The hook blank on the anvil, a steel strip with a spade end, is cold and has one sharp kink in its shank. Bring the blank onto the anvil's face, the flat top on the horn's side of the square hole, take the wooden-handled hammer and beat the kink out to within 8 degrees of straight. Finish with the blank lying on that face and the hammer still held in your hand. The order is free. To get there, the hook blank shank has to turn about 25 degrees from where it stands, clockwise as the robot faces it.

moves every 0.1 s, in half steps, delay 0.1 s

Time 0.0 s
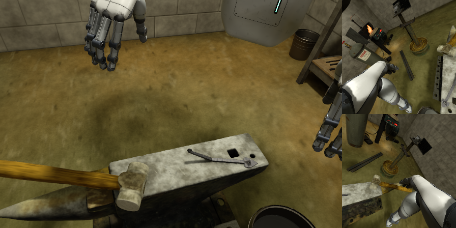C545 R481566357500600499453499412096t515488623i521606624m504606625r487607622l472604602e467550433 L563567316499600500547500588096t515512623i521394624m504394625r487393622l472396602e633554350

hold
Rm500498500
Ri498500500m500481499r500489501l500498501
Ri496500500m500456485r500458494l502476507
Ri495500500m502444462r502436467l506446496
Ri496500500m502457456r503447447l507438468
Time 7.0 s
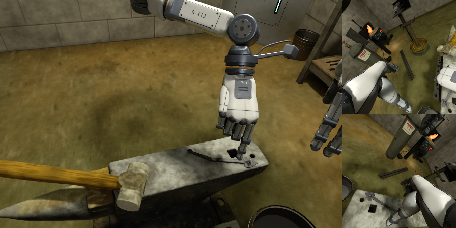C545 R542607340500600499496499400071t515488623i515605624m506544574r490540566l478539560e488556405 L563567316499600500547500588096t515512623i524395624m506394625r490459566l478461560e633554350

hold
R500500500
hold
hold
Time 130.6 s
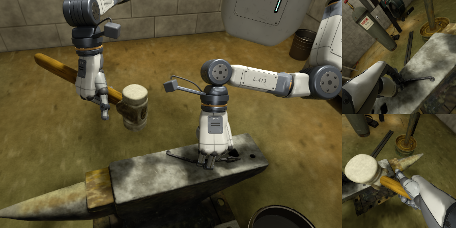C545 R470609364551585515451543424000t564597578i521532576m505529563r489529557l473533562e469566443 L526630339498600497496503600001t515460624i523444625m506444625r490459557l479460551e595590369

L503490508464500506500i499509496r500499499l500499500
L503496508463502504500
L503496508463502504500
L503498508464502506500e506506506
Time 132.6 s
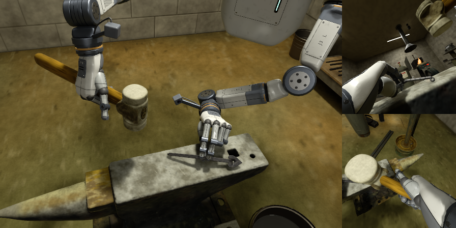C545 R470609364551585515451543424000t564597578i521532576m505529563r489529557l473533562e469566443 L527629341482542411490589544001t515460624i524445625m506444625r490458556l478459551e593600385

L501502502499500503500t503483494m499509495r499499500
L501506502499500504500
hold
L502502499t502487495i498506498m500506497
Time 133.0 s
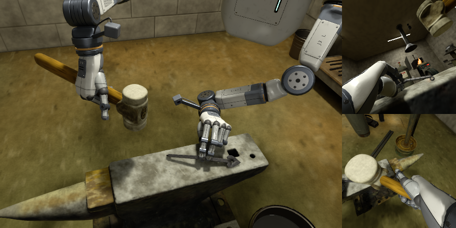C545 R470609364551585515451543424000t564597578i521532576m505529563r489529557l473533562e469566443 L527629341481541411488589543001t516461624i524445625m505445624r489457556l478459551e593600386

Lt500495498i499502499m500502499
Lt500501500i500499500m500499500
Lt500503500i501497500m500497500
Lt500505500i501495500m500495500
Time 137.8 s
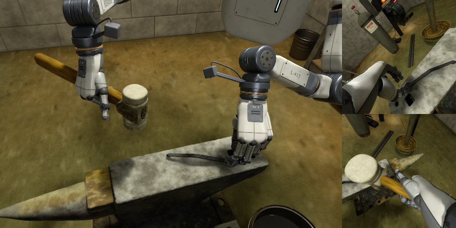C545 R470609364551585515451543424000t564597578i521532576m505529563r489529557l473533562e469566443 L545622340498600499501501600017t515469624i524438626m507438626r490460566l478461560e612598376

L501500502t500497500i500505500m500505500
L503504501499500504500i500502499m500502499
L503510503497500509500t500493498i499505499m499505498r500500499l501500499
L505512503494500515500t500499500i500501500m500501500r500499500l501500500
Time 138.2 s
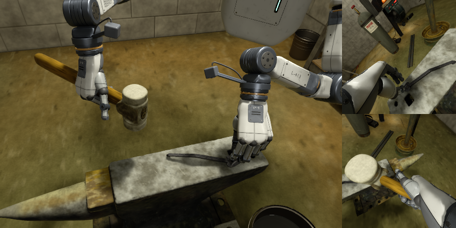C545 R470609364551585515451543424000t564597578i521532576m505529563r489529557l473533562e469566443 L546624340495600498501502600007t515465624i523442625m506442625r490460566l479461560e614599377

L505512503494500515500t501493498i500504499m500504499r500500499l500500499
L505512503494500515500t501488496i499507498m500506498r500500497l500500497
L505512503496502512500t500501500i500499500m500499500r500500501l500501500
L505510503497500509500t499505502r500500501l500500501
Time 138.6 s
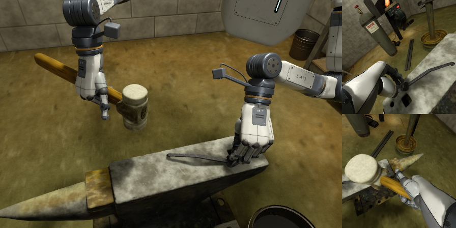C545 R470609364551585515451543424000t564597578i521532576m505529563r489529557l473533562e469566443 L546626340484599495501506600000t516457622i523447624m506447624r490460564l479461558e620600380

L503506501496500508500
hold
L501500502
hold
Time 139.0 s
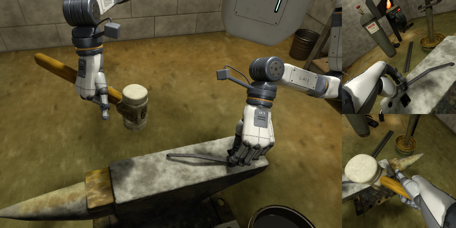C545 R470609364551585515451543424000t564597578i521532576m505529563r489529557l473533562e469566443 L546627340481598493501507600006t515463625i523443625m506443625r490460566l478461560e622600381

hold
L501500502
L501510502
L499522503
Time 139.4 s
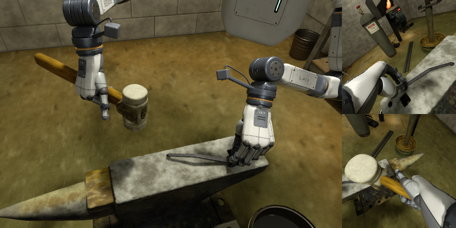C545 R470609364551585515451543424000t564597578i521532576m505529563r489529557l473533562e469566443 L546628340481598493501507600006t515463625i523443625m506443625r490460566l478461560e622601382

L499524503
L500522500
L501524502
Li501499501
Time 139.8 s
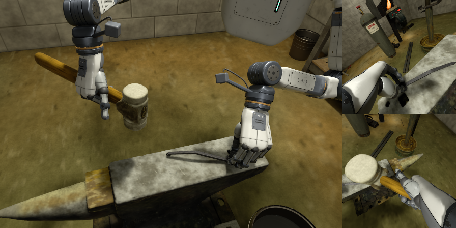C545 R470609365550585515451543424000t564597578i521532576m505529563r489529557l473533562e469566443 L546630340480598492501508600006t514465625i523444624m506443625r490460566l478461560e622601383

L501522504t502498499
L501520504i501498501
L501518504t502497499i501498501
L499516503i501498501
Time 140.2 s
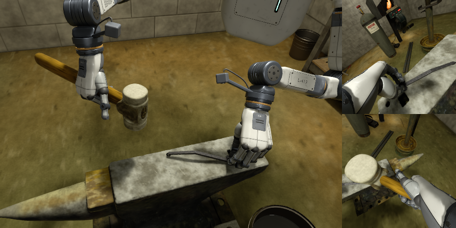C545 R470609364551585515451543424000t564597578i521532576m505529563r489529557l473533562e469566443 L546630340480598492501508600006t515464624i524444625m506443625r490460566l478461560e623601383

Lt501499500i500499501
Lt501495498i499502499m500502499r500500499l501500499
L501514502t501491497i499504498m500504498r500500497l501500497
Lt501490497i499505498
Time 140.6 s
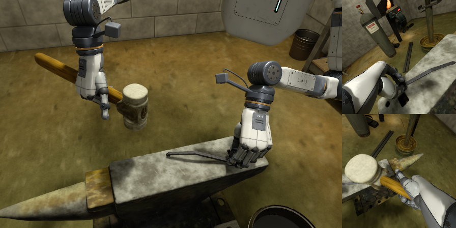C545 R470609364551585515451543424000t564597578i521532576m505529563r489529557l473533562e469566443 L546630340480598493501508600001t515461623i523445625m506445624r490460565l479461559e622601382

Lt501491498i499505499m499504499r500500497
Lt501491497i499505498m499504498r500500497l501500498
R511484494491500492500 Lt501493498m499504499l501500498
R571458478485500480500 L501512502t500497499i499503499m500502499r500500497l500500498
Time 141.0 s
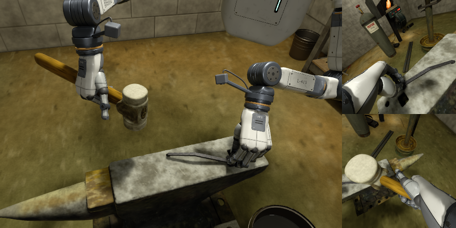C545 R471609364551585514451543424000t564597578i521532576m505529563r489529557l473533562e469566443 L546631340480598493501508600000t516454621i523446624m506447623r490460561l479461555e622601383

R638428460476500466500 Lt499511504i501497501m501496502r500500505l500500504
R667412452471500459500r499503494e510516486 L501512504t499514505r500499504l499499504
R606438470480500471500e506510492 L501514504t499516505r500499504
R531474492e501504502 Lt499518505r500500502l500500502
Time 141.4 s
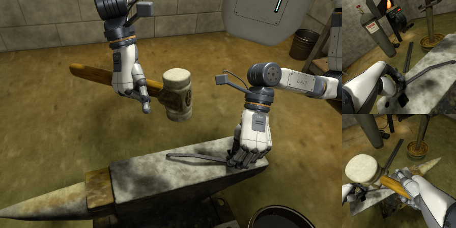C545 R500595356568574505460542419000t564597578i521532576m505529563r489529557l473533562e470569439 L546631340480598492501508600000t516454621i524443625m506444625r490460565l478460559e622601383

R484500503500500500500 L500516506t498519505l500501501
Lt498521505
Lt498520505
Lt499519504l501500500
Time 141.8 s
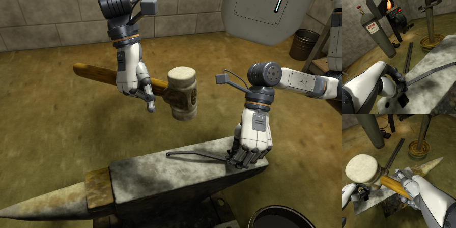C545 R498596357567574507459543420000t564597578i521532576m505530563r489529557l473533562e470569439 L546630340480598492501509600003t515463624i524444625m506445624r490460566l478461560e622601382

Li500499501
Li500498501m500498502
R510486499492500494500 Lt500504501m500497502
R546468499485502486500 Lt501502500
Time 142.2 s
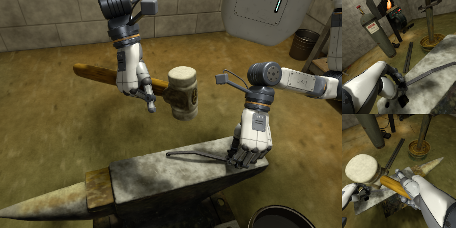C545 R499596356567574506460543419000t564597578i521532576m505530563r489529557l473533562e470569439 L546630340480598492501508600013t514473626i524444625m506445624r490460566l479461560e622601382

R569438498476502474500 Lt501500500i500497501
R552392493466502456500 L502518506t501498500m500496502
R516416492470502462500 Lt501497500
R488578502504502513500 Lt501496499
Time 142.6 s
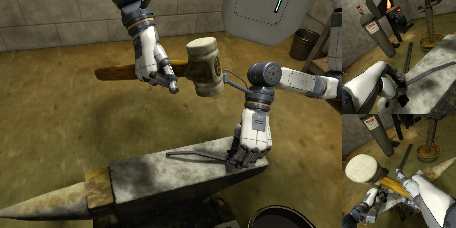C545 R510580355582557494467537413000t564597578i521532576m505529563r489529557l473533562e470570442 L546630340480598492501508600013t514471626i524443626m506443625r490460566l479461560e622601382

R482742515540500562500 Lt501495499m500497502
R491780516551500576500 Lt501495499
R500744506544500574500 Lt502493498
R503638501525500549500 L503516501t502492498
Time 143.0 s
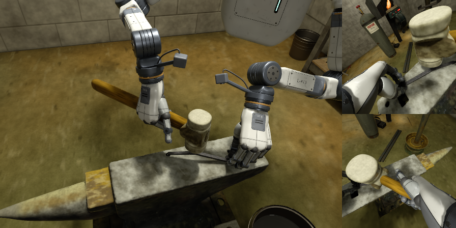C545 R507632357547587517447543427000t565597577i521529573m505528561r488529556l473534563e479580433 L546630340480598492501508600011t514468625i524441626m506442626r490460566l479461560e622601383

R496478514502498506500e491488503 Lt502493498i500501499
R495366516486500471500e458462537 Lt502493498m500499501
R497264492464500443500e449446543 L501518502t502491498i500501499
R511228475448498429500e461450534 Lt502489498
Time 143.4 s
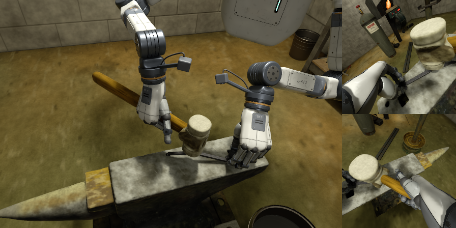C545 R508608357563578507455543422000t564597578i521534578m505530564r489529557l473533562e473574439 L546631340480598492501508600011t514468625i524441625m506442625r490460566l479461560e622601383

R512278485449498431500e479476532 L501514502i499502500
R503418495473500465500 Lt502488497i499503500m500499502
R487620506515500527500 L502516499i499504500m500500502
R484762514546500569500 Lt502488497
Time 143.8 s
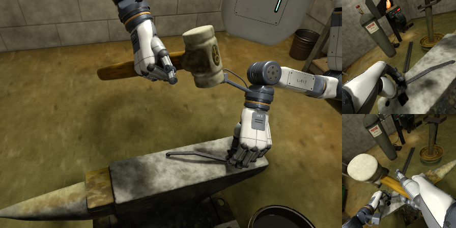C545 R509592356576565497463539415000t565596578i521533577m505530563r489529557l473533562e472573442 L546630341480598492501508600011t515467625i524440626m506441626r490460566l479461560e622601383

R492774513551500576500 Lt502487496i499505498
R504734505541500571500 Lm500501501
R503604501 Lt503485496i500505498
R496458520501498497500e481482513 L499516498t502486496i500502500
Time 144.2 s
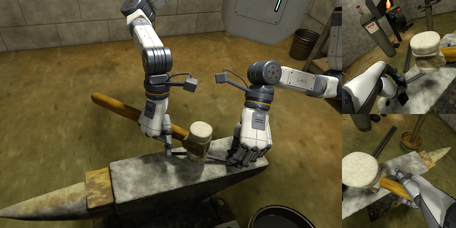C545 R507633356545588516446540426000t567597576i521528572m504527561r487529556l473534563e480581433 L546630341480598492501508600007t515466625i523445625m506443626r490460566l479461560e622601383

R494500489500502500500e503500495 L499504496502500499500i501499500m501500501
Re520510477 Lt503484495i500497501
R506520494502498506500 Li500498500
R501518508 Lt501496498m500500499
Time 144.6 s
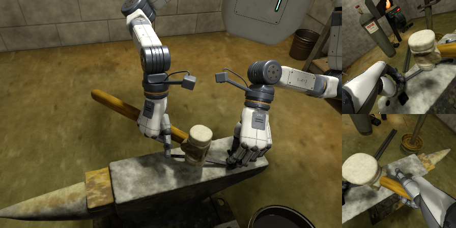C545 R507631354548587512447540425000t565597578i521530574m505529562r488529556l473533562e480581433 L546630341480598493501507600000t516456622i523443625m507443627r490460566l479461560e622601383

Lt501497499m499500499
R501508508 Lt501499499
R500492513508498506500 Lt501501500m499501499
R495470516508498504500 Lt501502501
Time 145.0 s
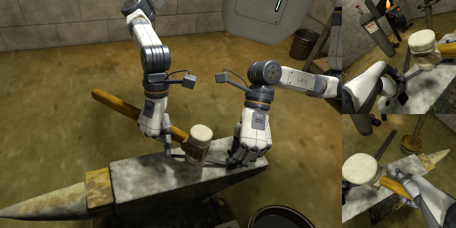C545 R507630355547587514447541426000t565597578i521530575m505529562r488529556l473533562e480580433 L546631341481598493501507600000t516458622i523443625m506443625r490460566l479461560e622601383

R488442515504498499500 Lt501501501
R480418511498498494500 Lt501501501
R473410507493498492500 Lt500502501i501498501
R467420509 Lt500503501
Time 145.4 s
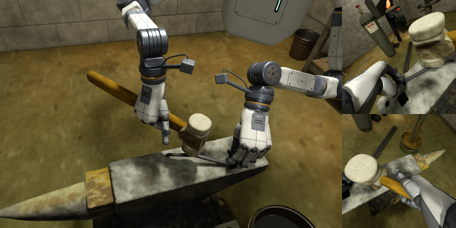C545 R503618359548586518448544426000t564597578i521532576m505529563r488529557l473533562e476575434 L546631340480598493501507600000t516459623i523444625m506444625r490460566l479461560e622601383

R468438506496500493500
R478458503495500491500e485482511 Lt500503501
Re489490512 Lt499503501
R496488499 Lt499504501i500497502
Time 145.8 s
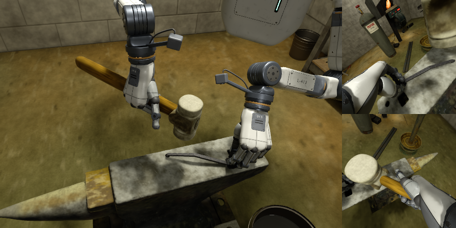C545 R499610360550585518449545427000t564597578i521532576m505529563r488529557l473533562e473572436 L546631340480598493501508600002t516461624i524444625m506444625r490460566l479461560e622601383

hold
hold
Lt500502500i501497500
hold
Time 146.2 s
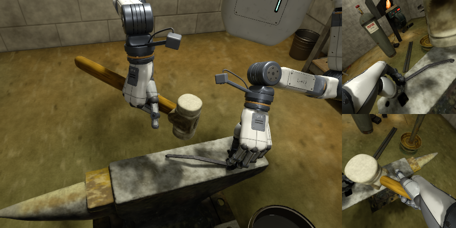C545 R499610360550585518449545427000t564597578i521532576m505529563r488529557l473533562e473571436 L546631340480598493501508600007t515465625i524442627m506444624r490460566l479461560e622601383

L501500502m501499501
L500496500504502499500t500499500
L499490498509504497500t500498500i499501500
L497488491514506497500i499502500
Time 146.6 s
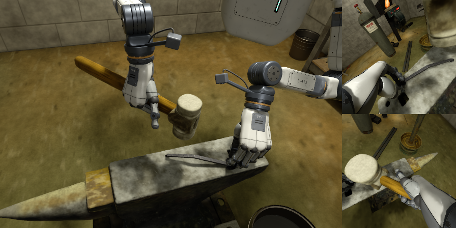C545 R499610360549585518449545427000t564597578i521532576m505529563r488529557l473533562e473571436 L546630340482598496503504600007t515465625i524441626m507443625r490460566l479461560e622600381

L492494484516506497500
L493500485511504496500
L498504494504502499500
hold
